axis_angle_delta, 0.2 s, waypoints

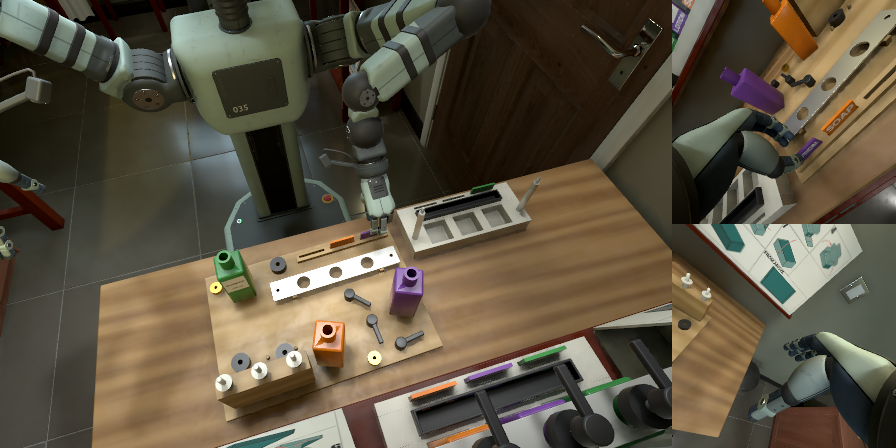R 475 -330 1138, 1 1 -100, 96 -29 0, 81, tips 13 -10 103, 18 89 104, 3 90 105, -11 90 102. L 447 174 849, 0 0 -100, -100 -3 0, 20, tips 13 -23 104, 19 -56 105, 6 -56 105, -8 -34 55. Base. Camera 852 -3 1536, -52 12 -84, 28 96 -3

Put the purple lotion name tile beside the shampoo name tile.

right rotation: -0.01 -0.34 0.94 0.1
left position: 0.1 0.1 -0.8; rotation: 0.91 0.42 -0.06 0.1; gripper: 1.6; thumb: 0.0 -0.3 0.0; index: 0.0 0.1 0.0; middle: 0.0 0.3 0.0; ring: 0.0 0.1 -0.1
base: 0.0 0.0 0.0
